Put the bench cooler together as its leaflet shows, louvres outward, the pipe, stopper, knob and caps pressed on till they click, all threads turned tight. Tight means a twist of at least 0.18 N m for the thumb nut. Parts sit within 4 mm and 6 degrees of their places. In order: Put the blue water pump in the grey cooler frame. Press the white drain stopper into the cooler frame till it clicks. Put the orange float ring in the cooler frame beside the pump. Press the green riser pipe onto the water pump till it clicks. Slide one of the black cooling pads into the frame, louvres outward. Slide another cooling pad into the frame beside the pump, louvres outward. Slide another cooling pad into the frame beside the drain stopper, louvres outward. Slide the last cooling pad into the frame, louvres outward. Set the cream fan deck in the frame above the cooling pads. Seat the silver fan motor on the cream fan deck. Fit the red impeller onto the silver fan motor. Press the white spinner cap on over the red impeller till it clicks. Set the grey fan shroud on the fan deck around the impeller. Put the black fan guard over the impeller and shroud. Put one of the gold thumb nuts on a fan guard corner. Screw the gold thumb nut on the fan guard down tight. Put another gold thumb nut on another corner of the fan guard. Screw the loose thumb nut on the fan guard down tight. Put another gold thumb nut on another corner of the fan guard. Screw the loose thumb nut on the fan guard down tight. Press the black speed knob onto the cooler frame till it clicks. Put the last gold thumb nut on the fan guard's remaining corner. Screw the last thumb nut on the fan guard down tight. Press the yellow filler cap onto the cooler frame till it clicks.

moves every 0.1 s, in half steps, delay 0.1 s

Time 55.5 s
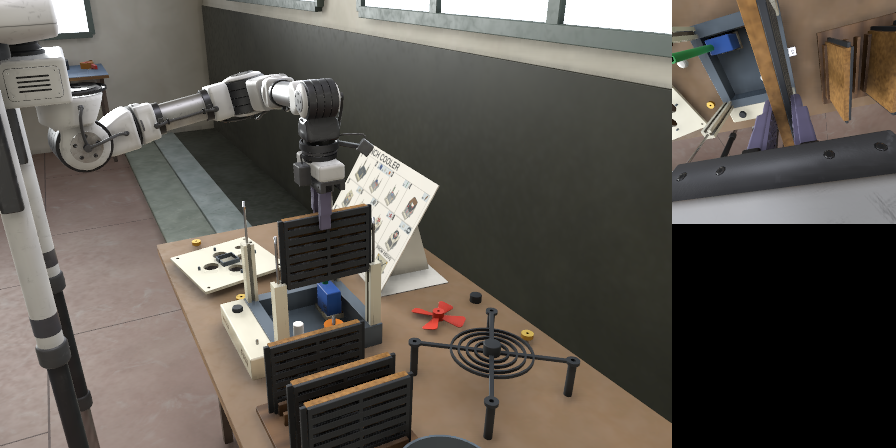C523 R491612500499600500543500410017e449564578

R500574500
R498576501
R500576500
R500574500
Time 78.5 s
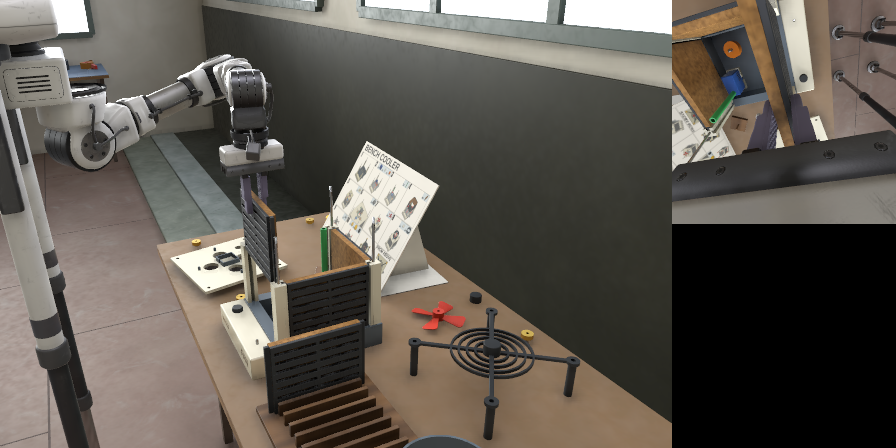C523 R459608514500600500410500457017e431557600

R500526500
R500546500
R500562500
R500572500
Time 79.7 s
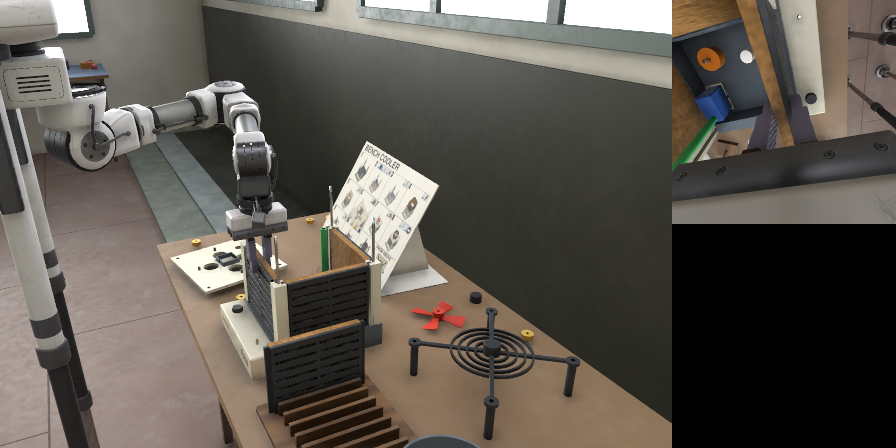C523 R459641514499600500410499457017e434572600

hold
hold
R500502500501500502510
hold
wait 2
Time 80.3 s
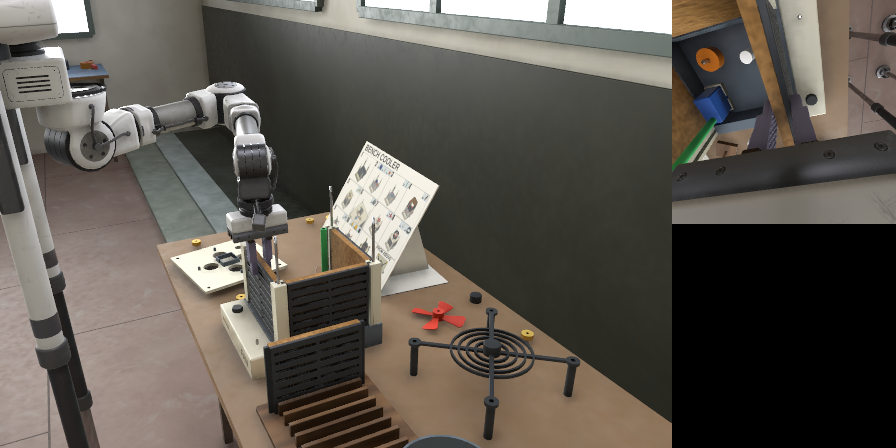C523 R459641514499600499410499457027e434572600

R500498500
R500486500
R500470500
R500444500500494500500
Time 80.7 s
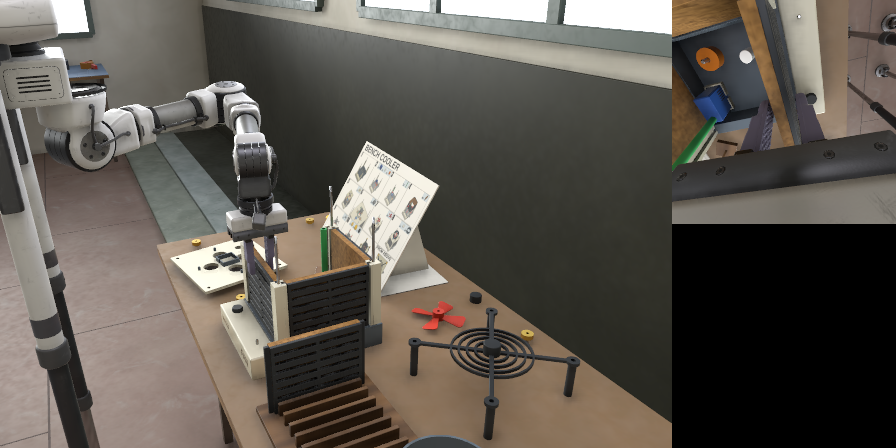C523 R459638514499600500410499457027e434571600

R500420497500486500500e497466500
R504402486500472500500
R509398473500460500500
R513406454500452500500
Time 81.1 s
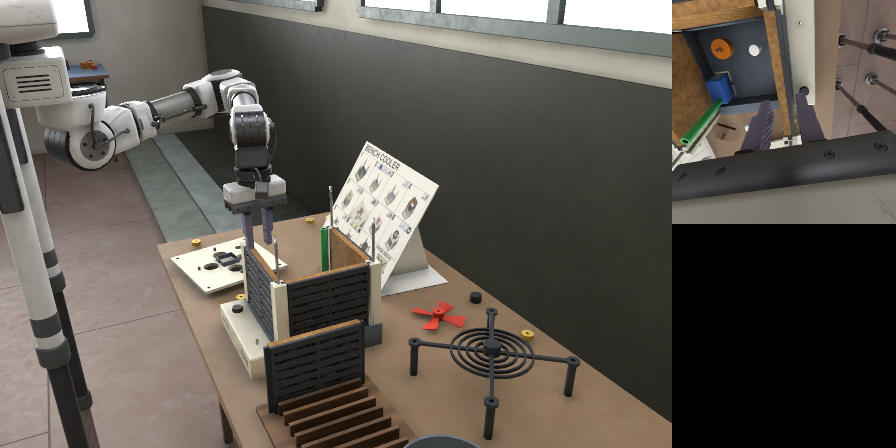C523 R460620512499600500419499442027e434562598

R516420436500448500500
R521436417500442500500
R526452403500436500500
R529472398500432500500
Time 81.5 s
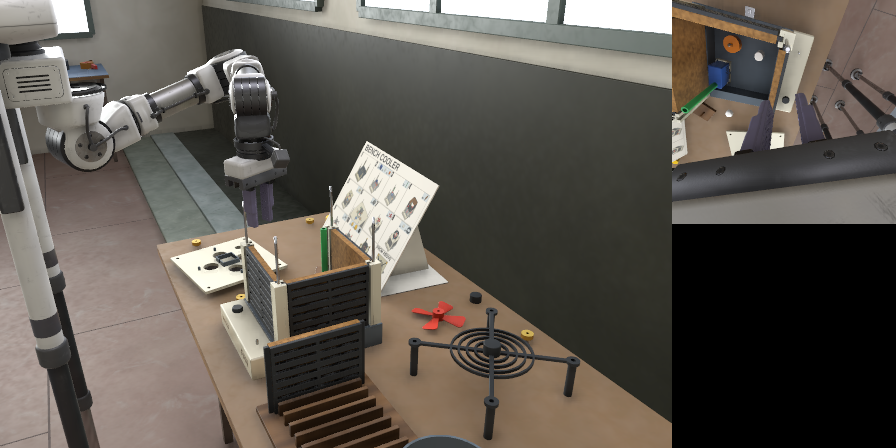C523 R464606496499600500448500414027e443550583

R534490397500432500504
R542510401499432498500
R549528408499434498505
R559546420499436498500
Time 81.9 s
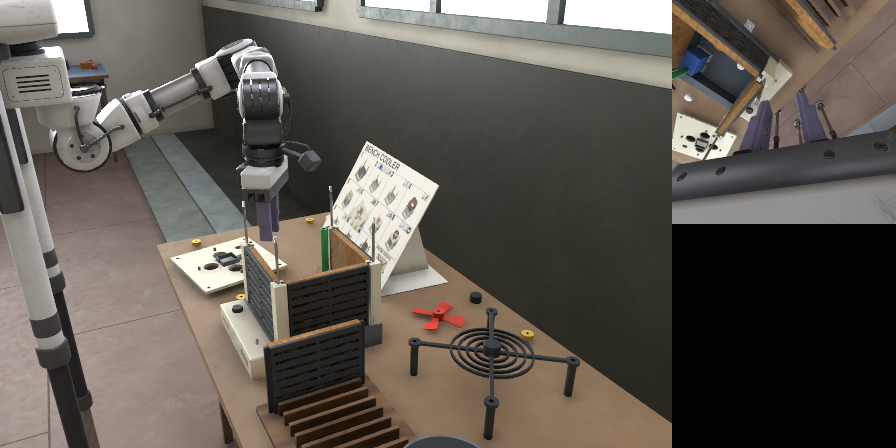C523 R472607476498600501494500400032e451545563

R566560432499440498500
R563576451499446498500
R551586465499454498504
R534592478499466498500
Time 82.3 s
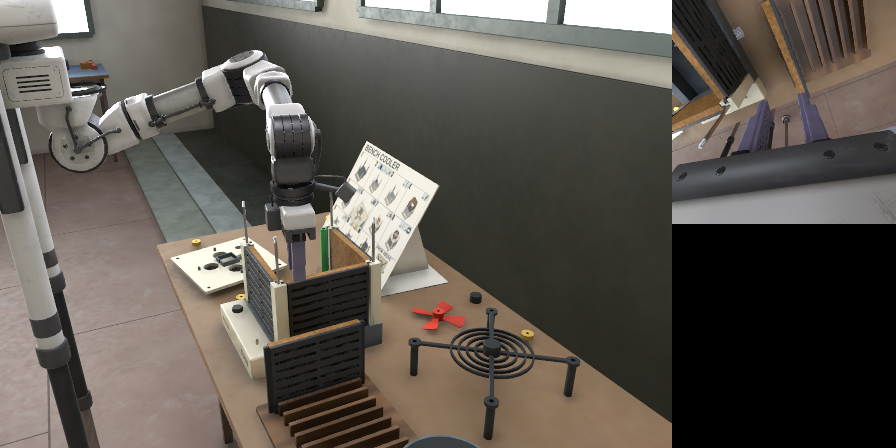C523 R484621464498600500532501405036e457551549

R519588488500476500500
R508570497500488500500
R503546500
R500522500
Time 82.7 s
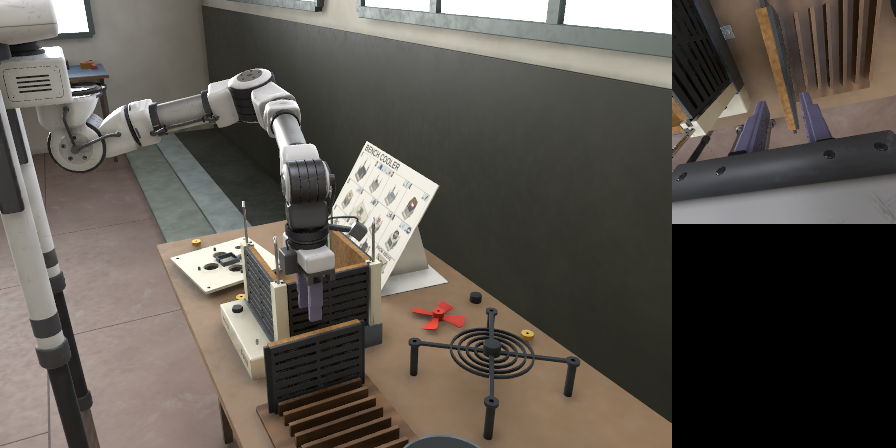C523 R486636463498600500543501410036e459558546

R500508500
hold
hold
R500514500
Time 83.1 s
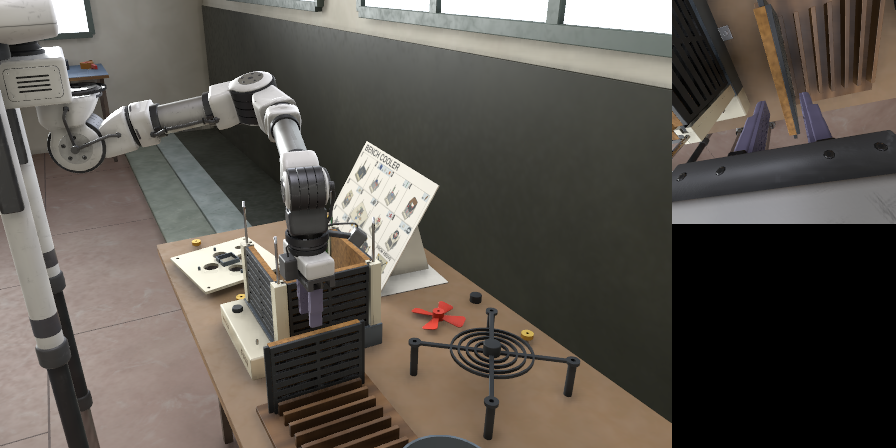C523 R486637463498600500543501410036e459559546

R500530500
R500552500
R501562502
R500554500
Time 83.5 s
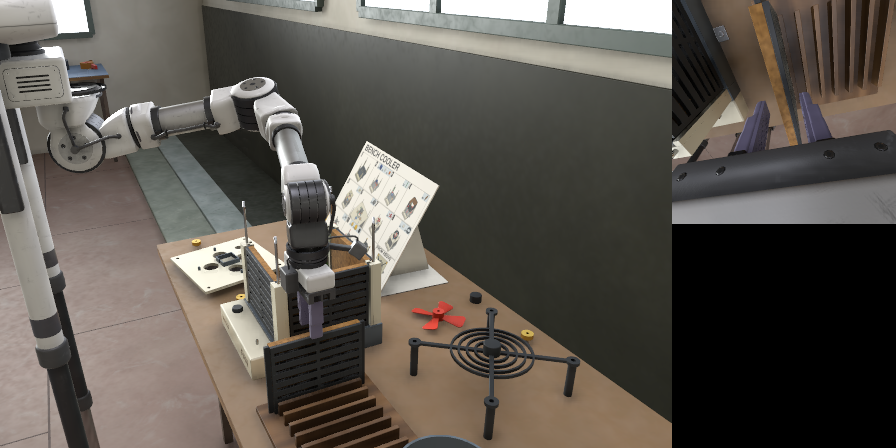C523 R486646463498600500542501409036e460564545

R498538501499500498472
R500518500
hold
R500500500
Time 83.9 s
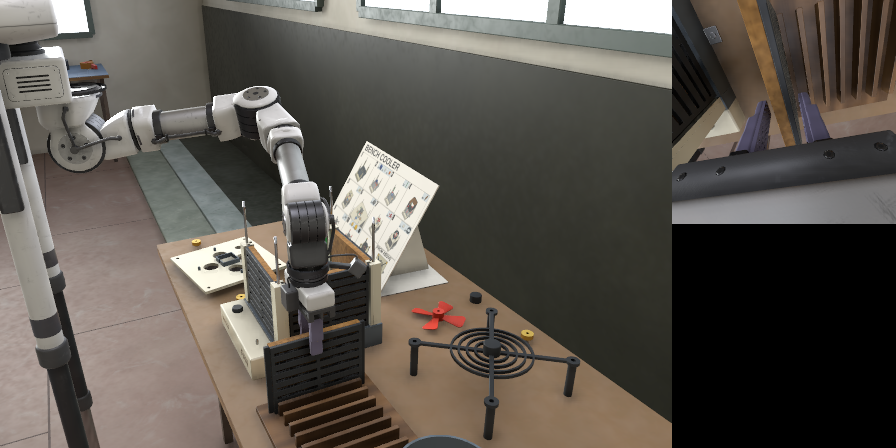C523 R486651463499600500543500409019e460566545

hold
hold
R500498500
R500488500
R500474500
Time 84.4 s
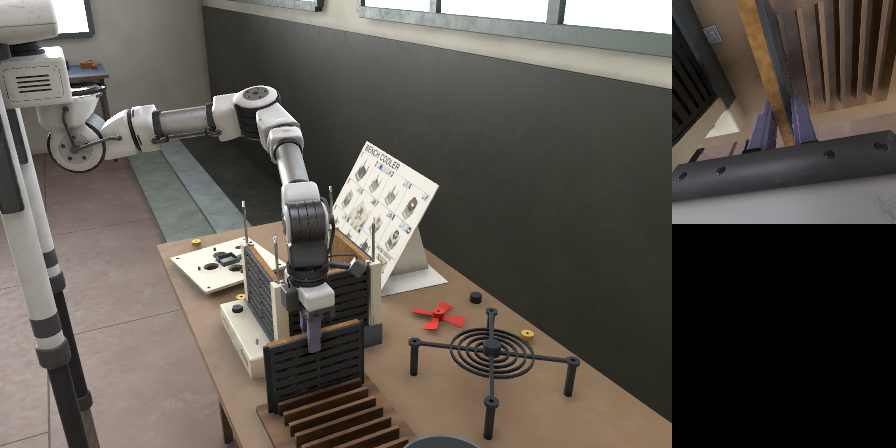C523 R486650463499600500542500409017e460566546

R500462500
R500452500501502502500
R502440499501510502500
R502430499500518500500
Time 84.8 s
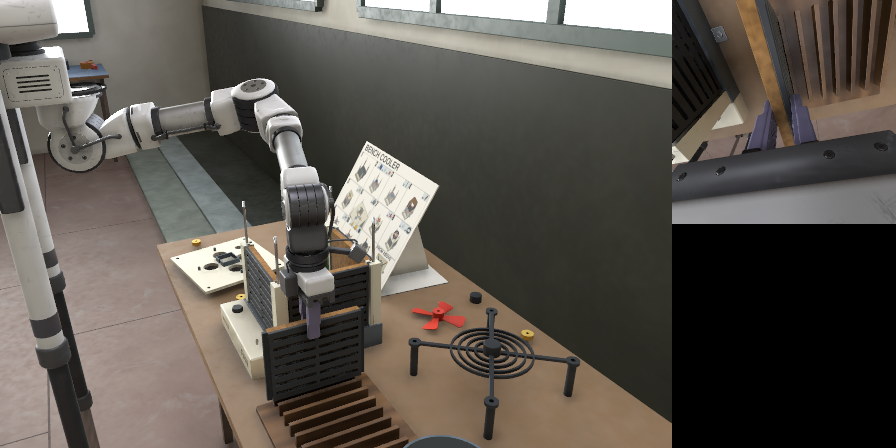C523 R486641463498600500540501408017e460561546

R500412500500534500500
R498394501500546500500
R500384500500558500500e489462506
R500384500500564500500
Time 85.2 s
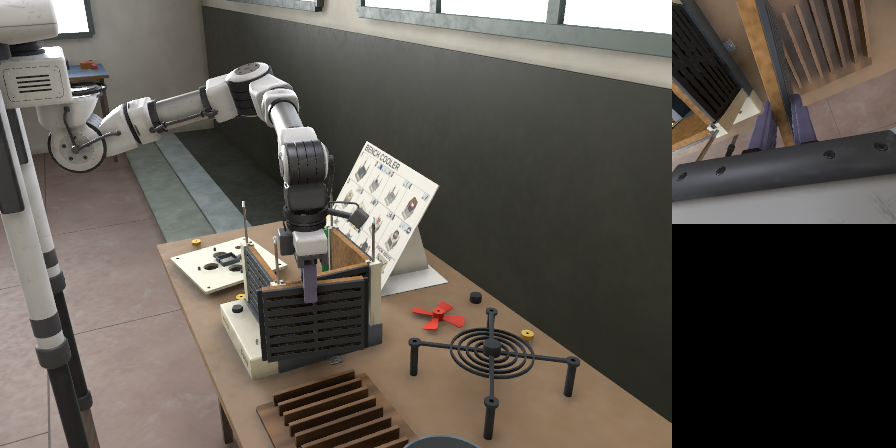C523 R486620463499600500510500401017e458553548

R502388499500566500500
R502392499500568500500
R502398499500570500500
R502406499500566500500
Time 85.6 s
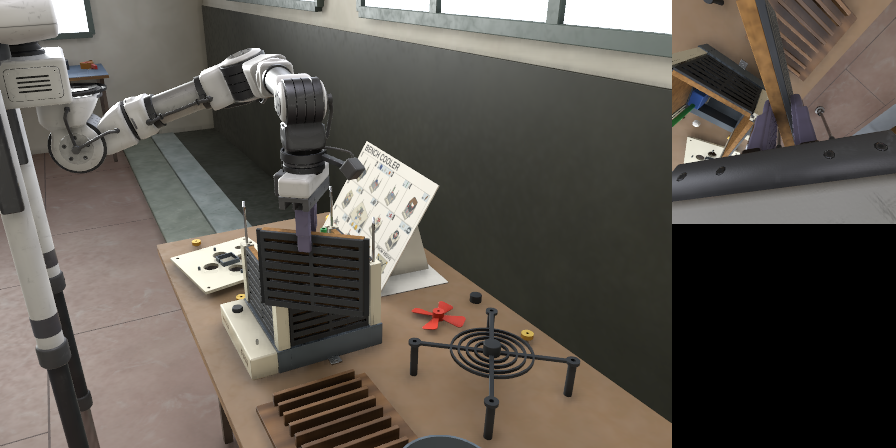C523 R487598463499600500463499407017e455546547

R503422500500558500500
R502440503500548500500
R508460517500540500500
R513476533500538500500
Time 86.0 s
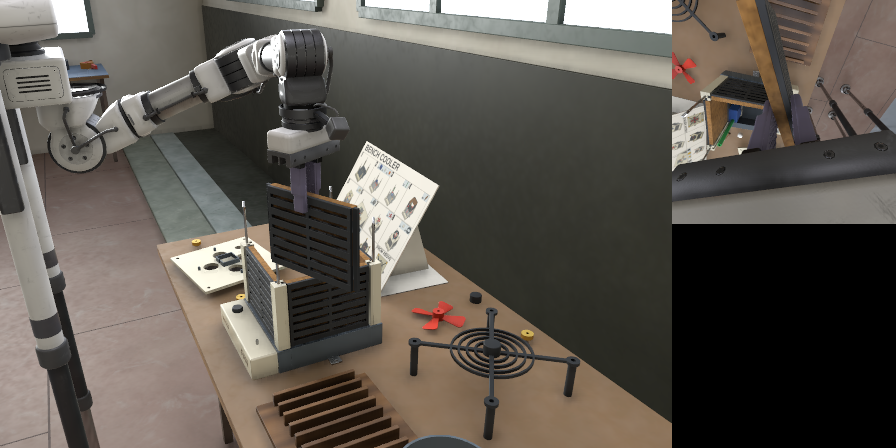C523 R488585464499600500432499427017e454542546

R520492555500548500500
R523500571500560500500
R524506583500566500500
R522508587500568500500
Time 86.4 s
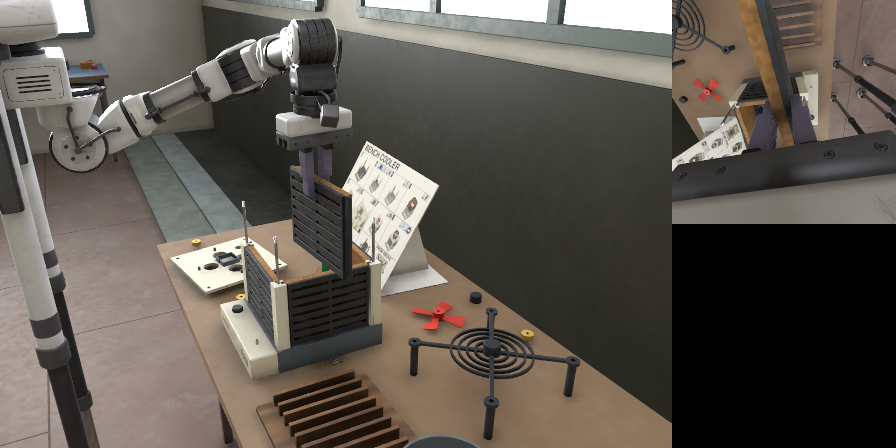C523 R492584477499600500409499458017e453545556

R515512587501568502500
R510512587500570500500
R501514591502570499500e475514575
R492514593500570500500e465502578
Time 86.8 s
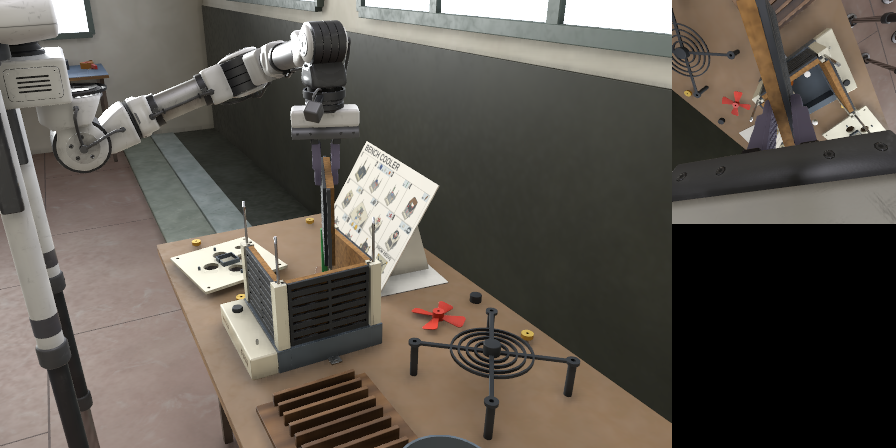C523 R494587496499600499400499507017e450550571

R482516593501570502500
R475518594501570502500e452506581
R467522597500570500500e443504586
R458522599500568500500e437514588
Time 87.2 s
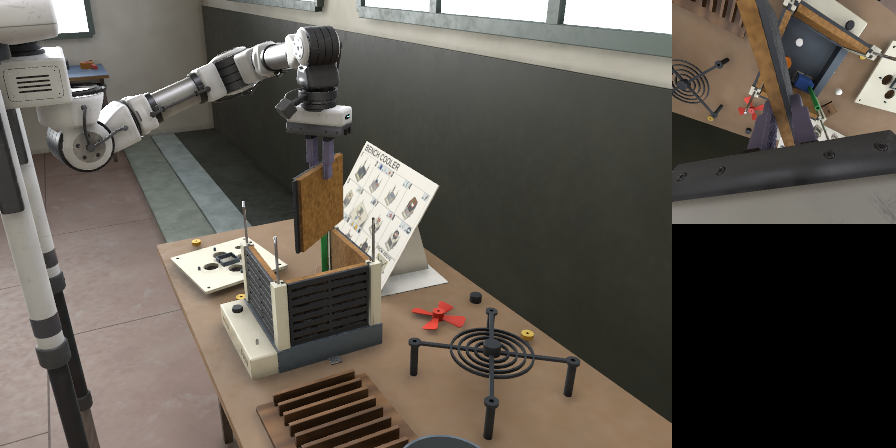C523 R489591515499600500416500554017e440551588

R451522602500566500500e427512585
R450524601501562502500e421506580
R451528597501552502500e420514573
R454528587501542502500e424514562
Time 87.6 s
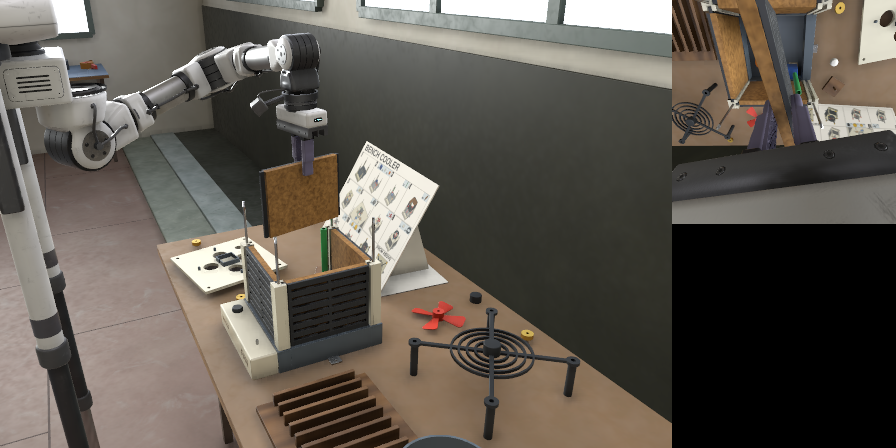C523 R479596535500600499446500584017e424554605

R465528568501528502500e432498546
R477526549501514502500e449494530
R487526526
R495522509
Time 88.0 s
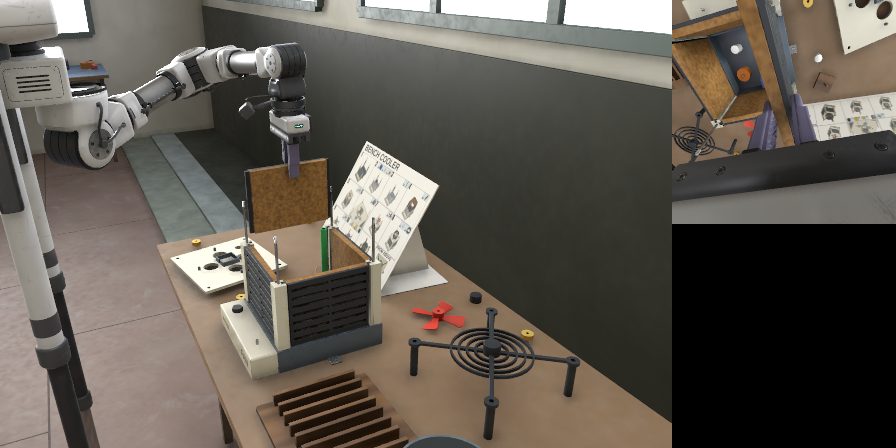C523 R474601546499600500458500591017e413554612

R500514503
hold
hold
hold
R500506497
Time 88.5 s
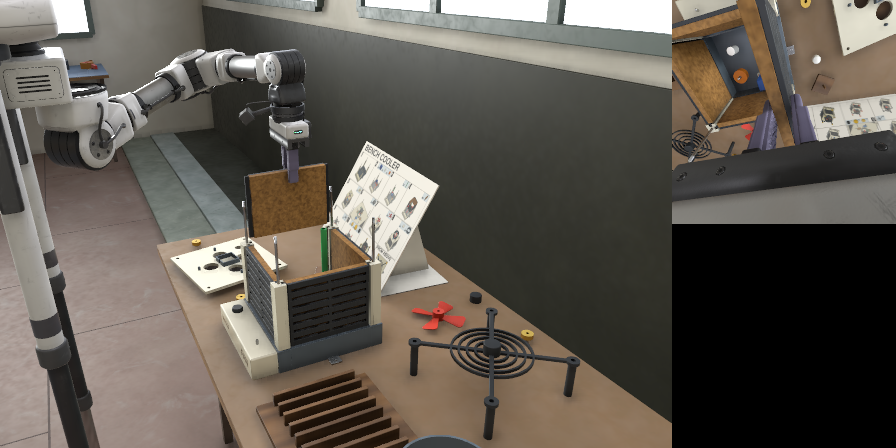C523 R473603546499600500457500590017e413555612

R500514497499500498500
R500518500
R498518501
R500522500
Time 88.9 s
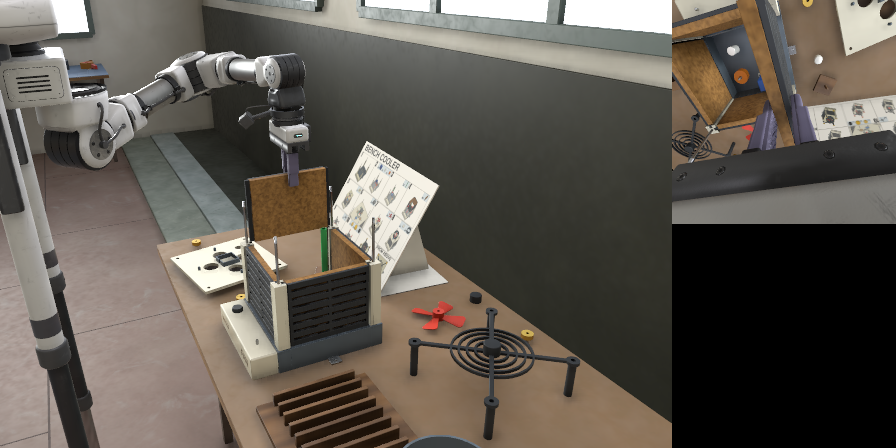C523 R473606546500600499457501590017e413557613

R500530500
R500546500
R500564500
R500574500
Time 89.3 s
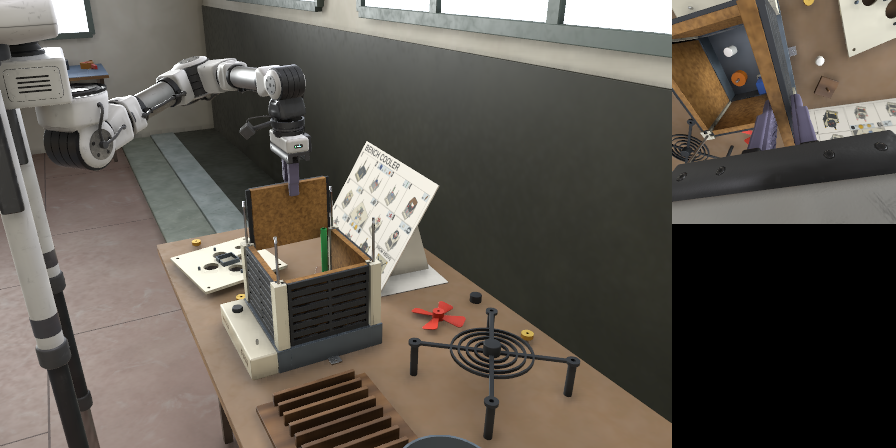C523 R473614546500600499457500590017e414561613

R500576500
R500574500
R500574500
R500568500
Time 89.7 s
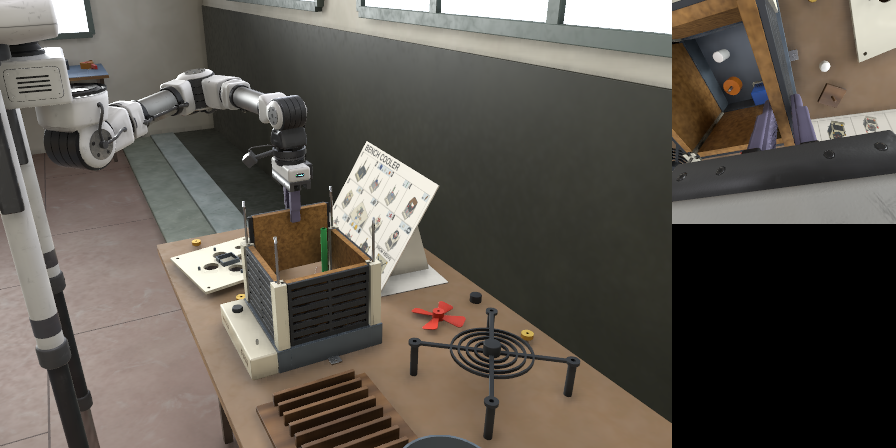C523 R474629546500600499457501590017e414569614

R500558500
R498540501
R498524501
R500510500
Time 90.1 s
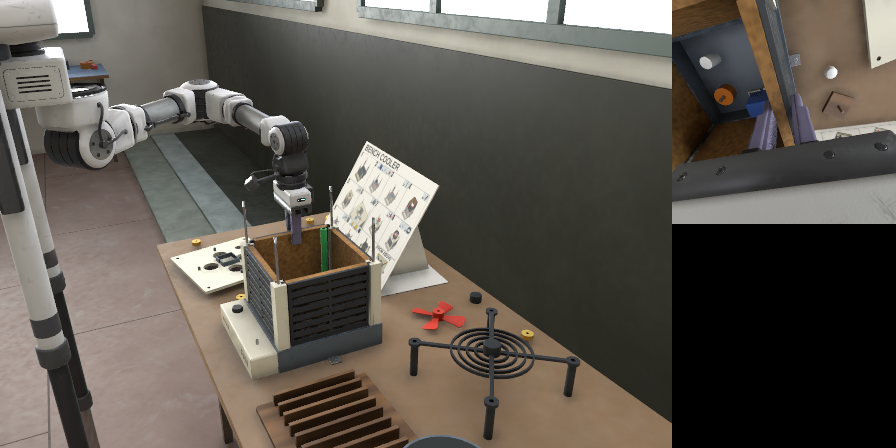C523 R473640546500600499457501590017e415573614

hold
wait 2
R500502500500500500510
hold
hold
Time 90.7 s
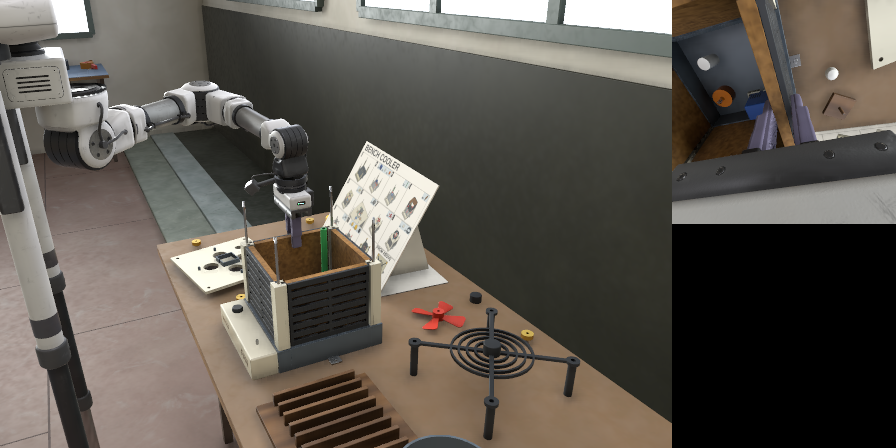C523 R473641546499600499457501590017e415573614

hold
hold
hold
R500492500
R500482500
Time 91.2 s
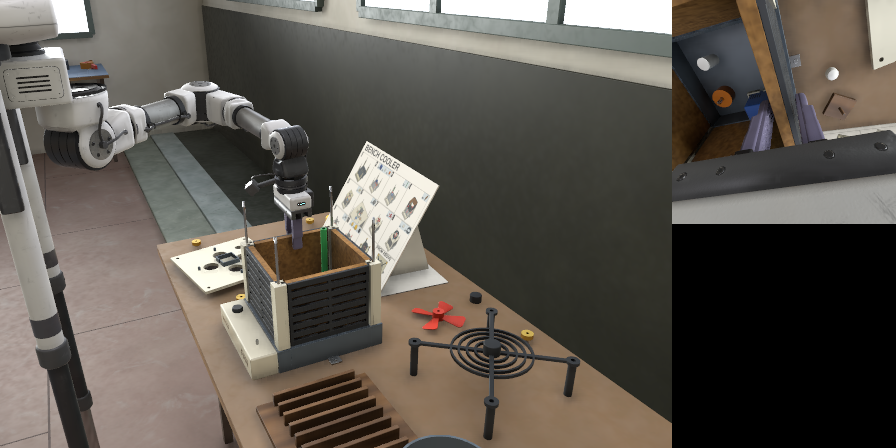C523 R473641546499600499457501590027e415573614

R498470501
R495460504
R489460511
R477472526500498500500
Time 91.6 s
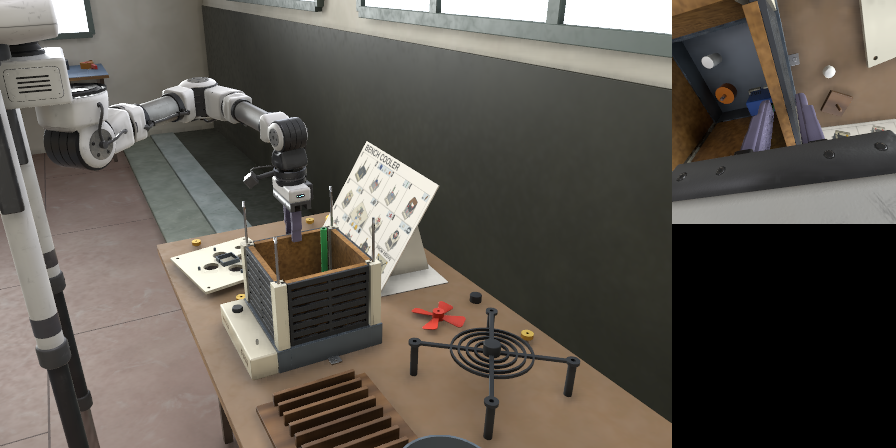C523 R473634546500600499457501590027e413570615

R460484547500496500500
R442494566500494500500
R433504576500490500500
R430516576500488500500
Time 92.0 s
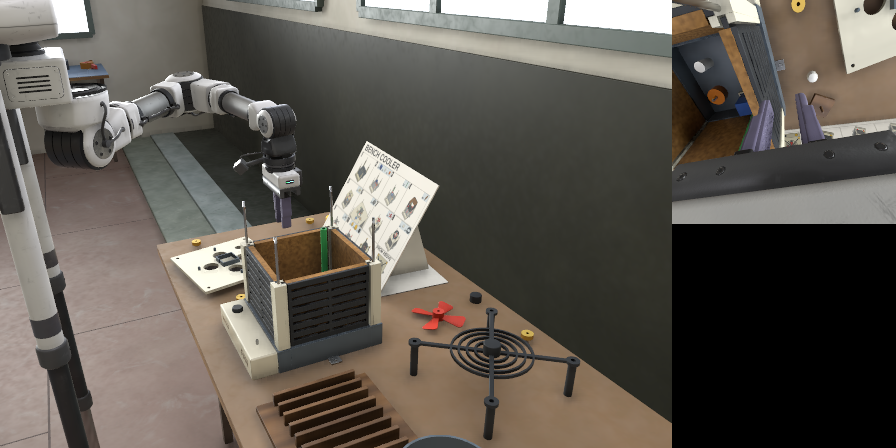C523 R464632557500600499454501589027e397568621

R432534572500488503508e396522526
R435550566500488503500
R437560562501488502516
R434560562500488500500
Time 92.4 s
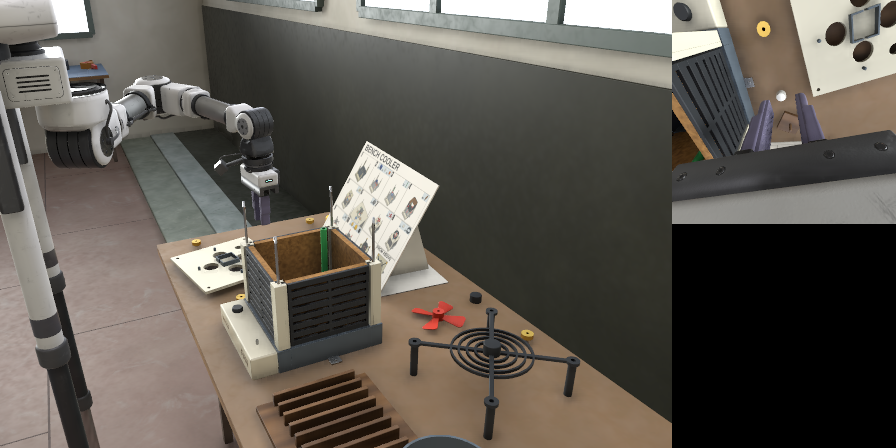C523 R450639571500600499447501585034e376573625

R431556564500490500509
R429554568500492500500
R429552568501496502508
R432552566
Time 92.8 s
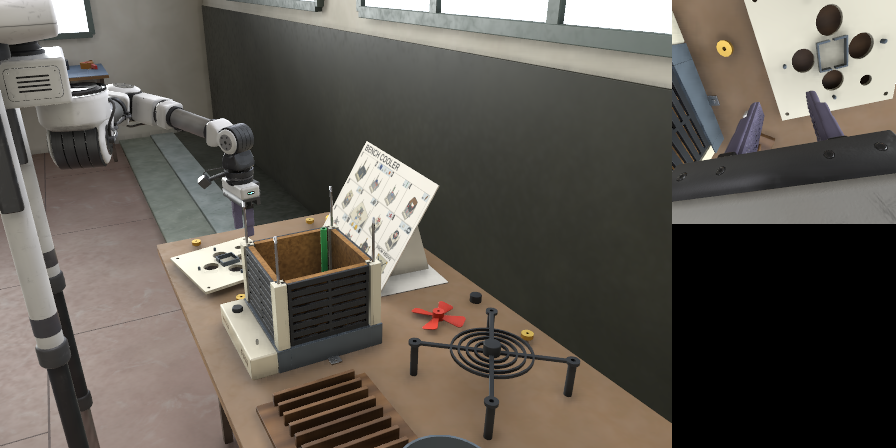C523 R436651584500600499441501581057e354577624

R442550559500500500507e417516479
R455548546e440522481
R471542528
R487534513
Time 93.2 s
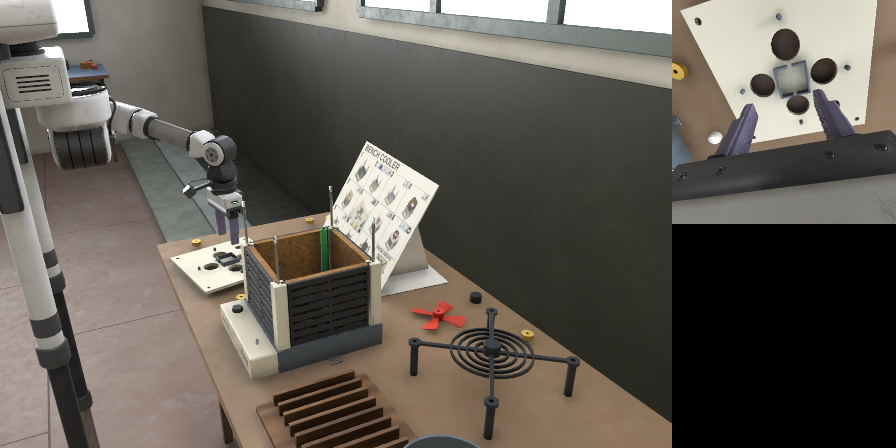C523 R426661595500600498441502581065e341580620

R498520504
R500510500
hold
hold
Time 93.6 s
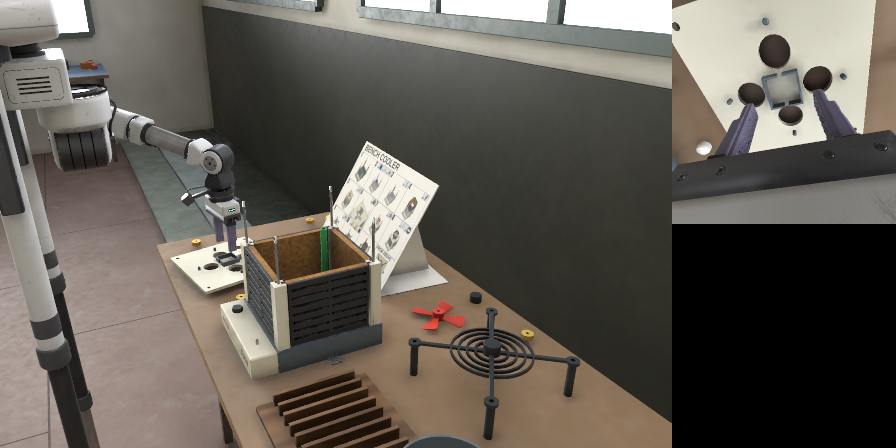C523 R425665596500600499441501581065e341581620

hold
R500510500
R500522500
R502536499
R501544502
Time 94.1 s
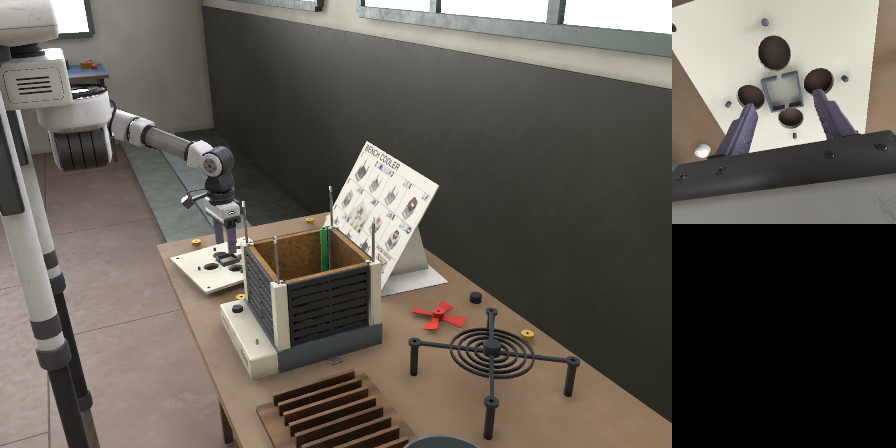C523 R425668595500600499441501581065e342583620

R500540500
R500530500
R500516500
hold
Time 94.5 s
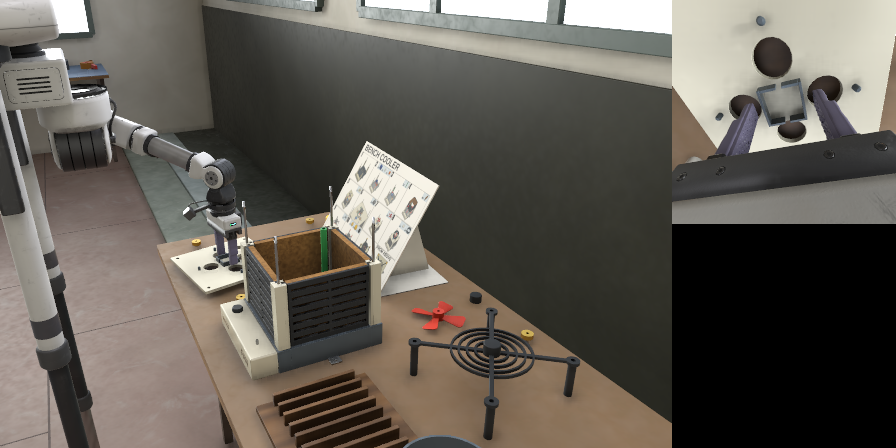C523 R425675595500600498441501581065e343587620

hold
R500498500500500500470
hold
hold
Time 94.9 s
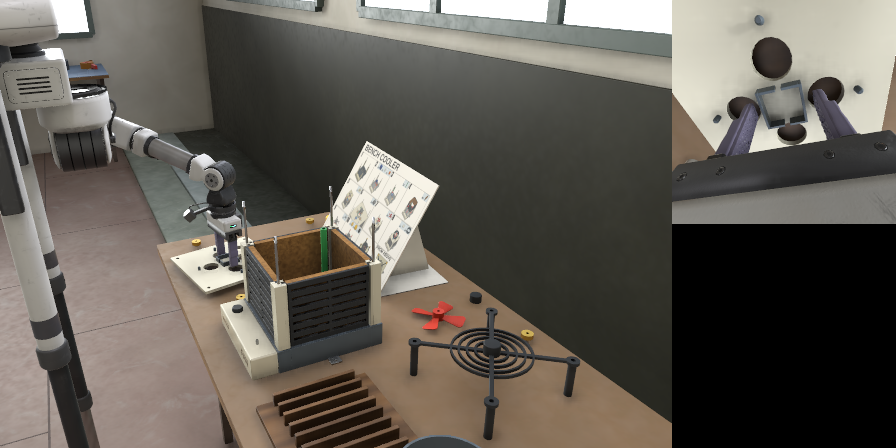C523 R425675596500600499441501581065e343587620

hold
hold
hold
hold
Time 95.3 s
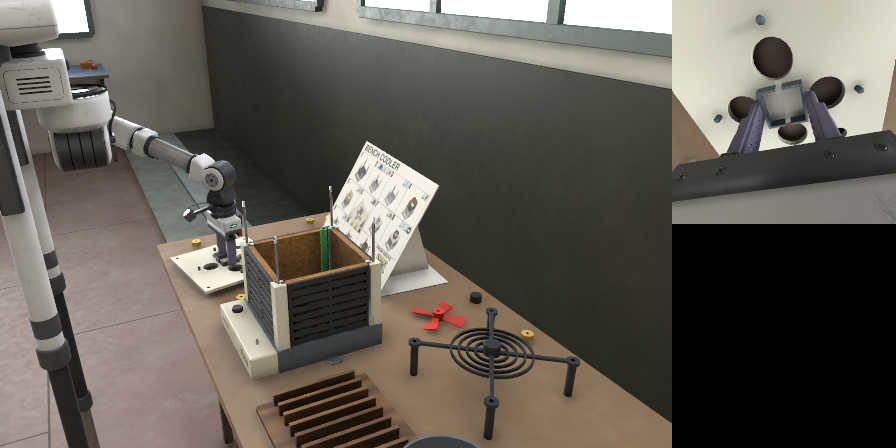C523 R425675595500600499441501581047e343587620

hold
R500498500
R500488500e496498498
R500470500e493490498
R502440499e492470499
R502414499e493452501
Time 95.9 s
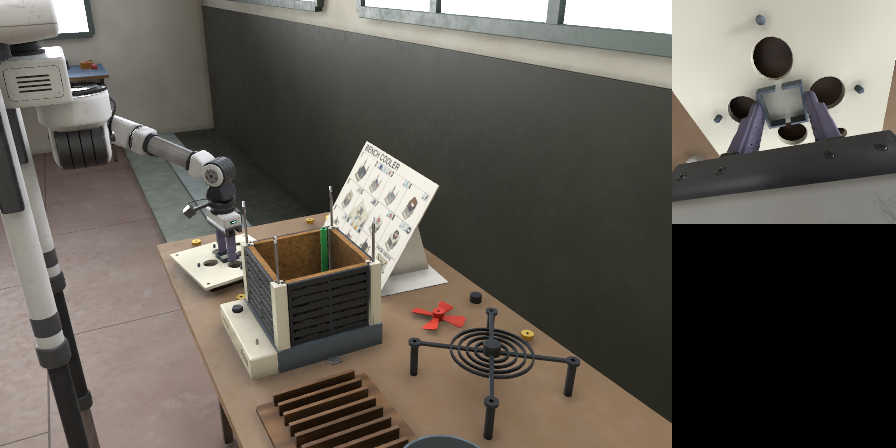C523 R425670596500600499441501581047e342584620

R505394496500502500500e494442499
R506386495500504500500
R511384491500506500500
R514386489500506500500
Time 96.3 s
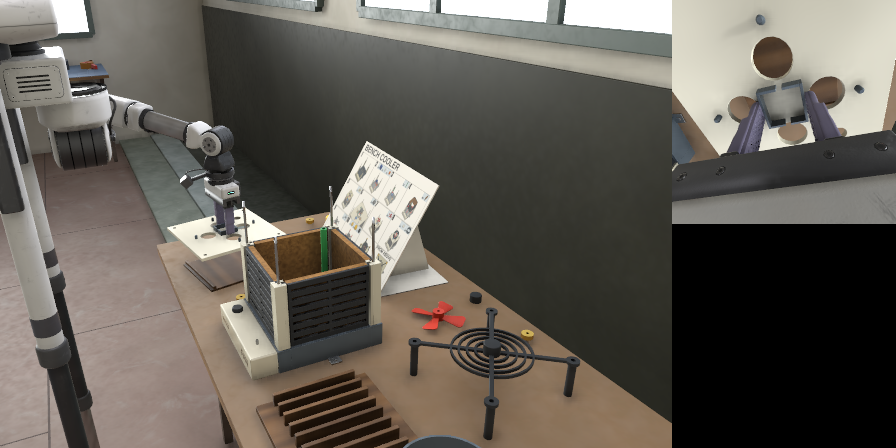C523 R426647595500600499443501582047e341571620

R520388484500506500500
R527390479500506500500
R535394470500508500500
R544400463500508500500
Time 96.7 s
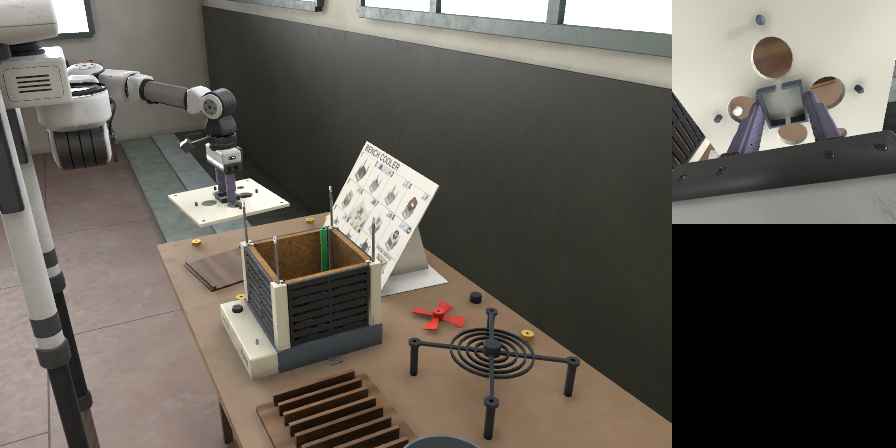C523 R431625590500600499447501585047e346560620

R555412454500508500500
R565422446500506500500
R570432437500506500500
R571440432502508499500
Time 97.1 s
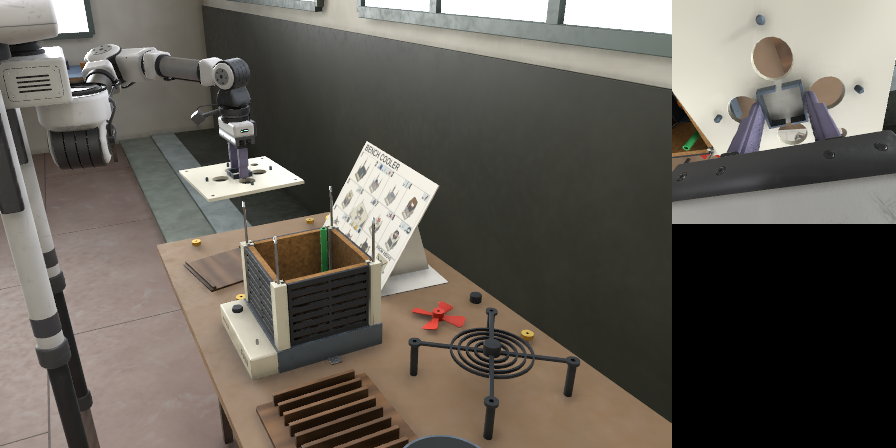C523 R443608580499600499451500587047e363550621

R571454422500508497500
R567466414499506498500
R564480406500506500500e620506487
R561488403500506500500e623514482
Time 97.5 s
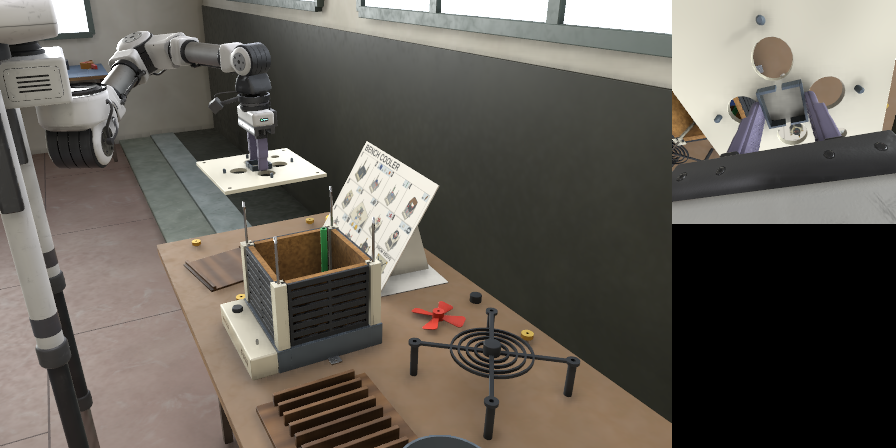C523 R457601563499600500455500589047e386545618

R562496401e618502468
R560496402499502498500e608484456
R560496402e604488448
R561494403e609516447
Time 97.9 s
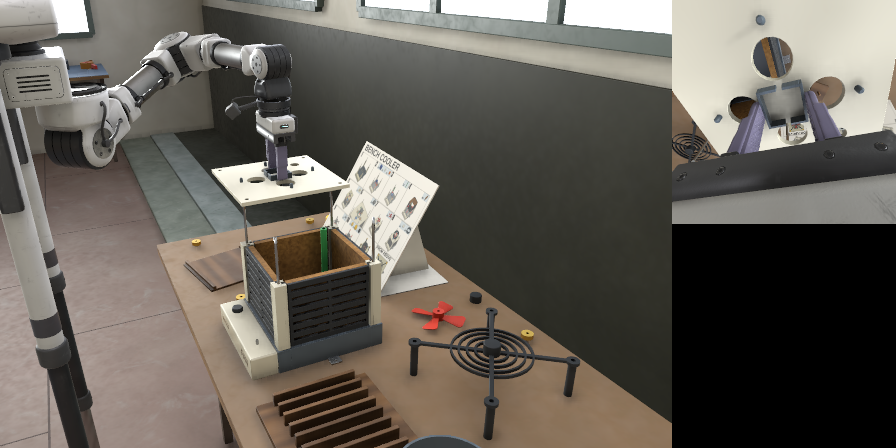C523 R469601543499600500457500590047e410545610

R559500407e604522444
R554504414
R542508434
R527512456
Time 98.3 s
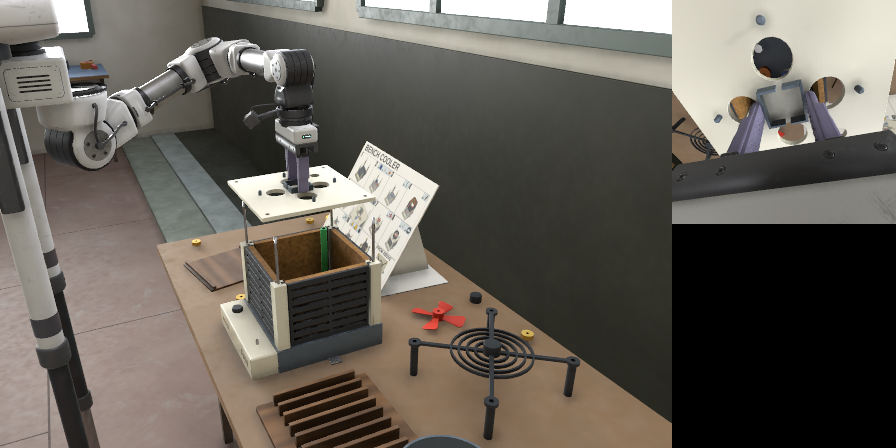C523 R480602526499600500457500590047e428547599

R514516479
R505518493
R502512499
hold
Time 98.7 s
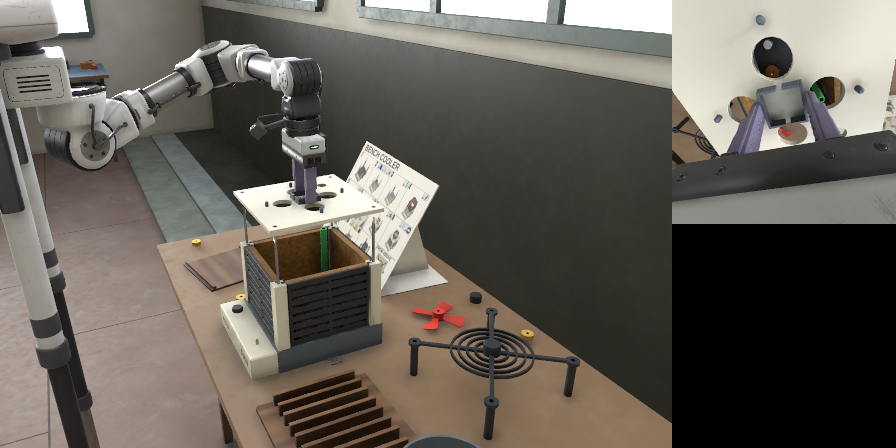C523 R482605523499600499457500590047e431549597

hold
hold
R498502501
R498508501
R498512501
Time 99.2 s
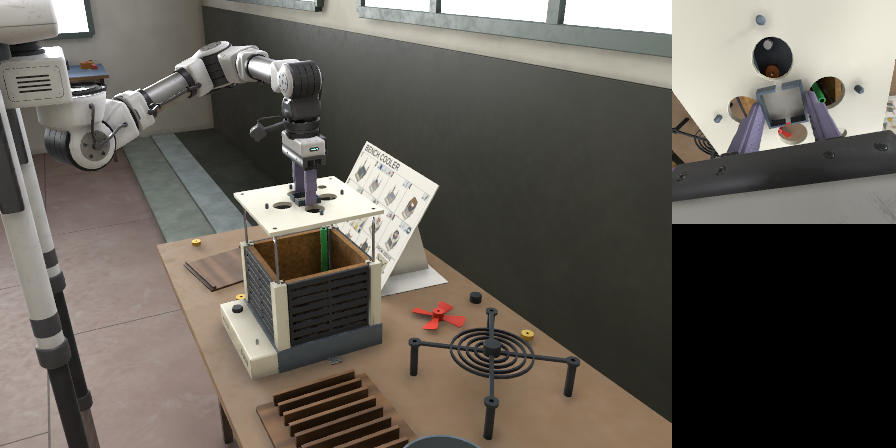C523 R482606523499600499457500590047e431549597

R500512500
R500510500
R500508500
R500504500
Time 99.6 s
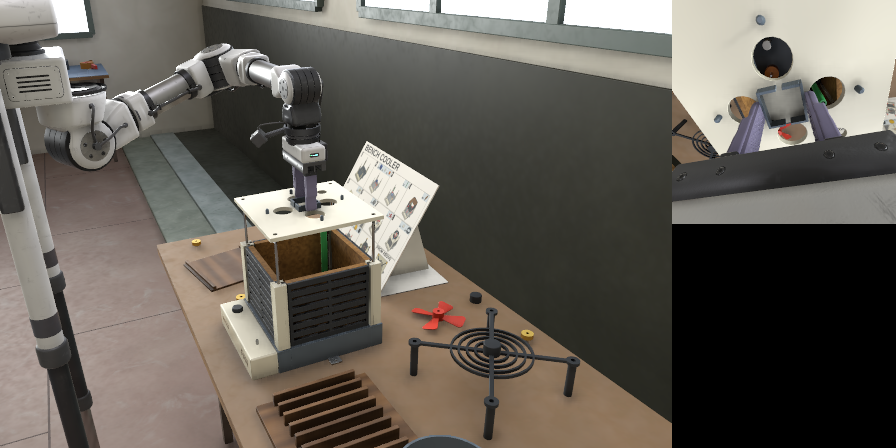C523 R482609523499600499457500590047e431551597

hold
hold
R499508498
R500520500
R500540500
